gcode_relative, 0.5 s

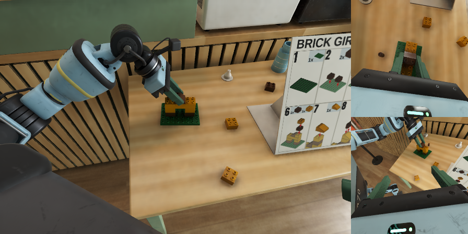R 381 -114 275, 20 79 -57, 97 -25 -1, 110. L 563 183 82, 26 -53 -81, -91 -42 -2, 31. Base. Camera 211 32 436, 59 27 -76, 42 -91 0

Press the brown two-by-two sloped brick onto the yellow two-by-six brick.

T2 G91 G1 X0.6 Y-0.2 Z-7.5 A-0.1 B0.3 C-0.1 S0.3
